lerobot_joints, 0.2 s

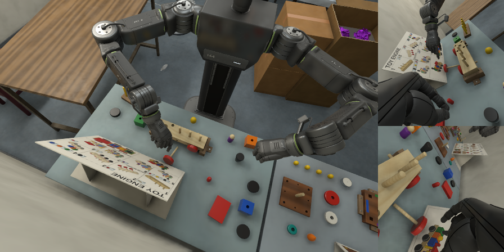R joints 85 54 -90 109 78 -45 -21, 546 -140 109, 35 -10 -93, 30 95 1, 42, tips 13 2 105, 12 77 105, 5 36 63, -9 34 55, -18 33 50. L joints 92 59 -81 99 114 -70 -37, 506 203 207, 0 0 -100, -26 96 0, 0, tips 11 -35 104, 15 -43 105, 5 -36 58, -8 -34 51, -18 -33 46. Torso joints 657. Base. Camera 788 8 801, -45 -9 -89, -30 95 6
{"right_j1.pos": 84.8, "right_j2.pos": 53.6, "right_j3.pos": -90.5, "right_j4.pos": 108.7, "right_j5.pos": 77.6, "right_j6.pos": -44.7, "right_j7.pos": -21.0, "right_grip.pos": 52, "right_thumb_x.pos": 12.7, "right_thumb_y.pos": 1.9, "right_thumb_z.pos": 104.7, "right_index_x.pos": 12.3, "right_index_y.pos": 76.8, "right_index_z.pos": 105.3, "right_middle_x.pos": 5.4, "right_middle_y.pos": 36.3, "right_middle_z.pos": 62.6, "right_ring_x.pos": -8.6, "right_ring_y.pos": 33.9, "right_ring_z.pos": 55.1, "right_little_x.pos": -18.1, "right_little_y.pos": 32.8, "right_little_z.pos": 49.6, "left_j1.pos": 92.3, "left_j2.pos": 59.4, "left_j3.pos": -80.8, "left_j4.pos": 98.7, "left_j5.pos": 114.3, "left_j6.pos": -70.2, "left_j7.pos": -36.9, "left_grip.pos": 0, "left_thumb_x.pos": 10.8, "left_thumb_y.pos": -35.1, "left_thumb_z.pos": 104.2, "left_index_x.pos": 15.2, "left_index_y.pos": -43.2, "left_index_z.pos": 105.4, "left_middle_x.pos": 5.3, "left_middle_y.pos": -36.3, "left_middle_z.pos": 57.7, "left_ring_x.pos": -8.1, "left_ring_y.pos": -34.4, "left_ring_z.pos": 51.0, "left_little_x.pos": -18.3, "left_little_y.pos": -33.4, "left_little_z.pos": 46.3, "t1.pos": 657.5, "forward.pos": 0.0, "left.pos": 0.0, "turn_left.pos": 0.0}

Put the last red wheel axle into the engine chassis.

{"right_j1.pos": 82.3, "right_j2.pos": 48.9, "right_j3.pos": -91.6, "right_j4.pos": 107.7, "right_j5.pos": 69.0, "right_j6.pos": -42.1, "right_j7.pos": -18.1, "right_grip.pos": 52, "right_thumb_x.pos": 12.7, "right_thumb_y.pos": 1.8, "right_thumb_z.pos": 104.7, "right_index_x.pos": 12.3, "right_index_y.pos": 77.0, "right_index_z.pos": 105.3, "right_middle_x.pos": 5.4, "right_middle_y.pos": 36.3, "right_middle_z.pos": 62.7, "right_ring_x.pos": -8.7, "right_ring_y.pos": 33.9, "right_ring_z.pos": 54.3, "right_little_x.pos": -17.9, "right_little_y.pos": 32.8, "right_little_z.pos": 49.8, "left_j1.pos": 92.2, "left_j2.pos": 59.4, "left_j3.pos": -80.8, "left_j4.pos": 98.7, "left_j5.pos": 114.4, "left_j6.pos": -70.2, "left_j7.pos": -36.9, "left_grip.pos": 0, "left_thumb_x.pos": 12.0, "left_thumb_y.pos": -39.8, "left_thumb_z.pos": 102.6, "left_index_x.pos": 14.9, "left_index_y.pos": -39.2, "left_index_z.pos": 103.4, "left_middle_x.pos": 5.2, "left_middle_y.pos": -36.3, "left_middle_z.pos": 57.9, "left_ring_x.pos": -8.1, "left_ring_y.pos": -34.8, "left_ring_z.pos": 51.5, "left_little_x.pos": -18.2, "left_little_y.pos": -33.4, "left_little_z.pos": 46.2, "t1.pos": 657.5, "forward.pos": 0.0, "left.pos": 0.0, "turn_left.pos": 0.0}
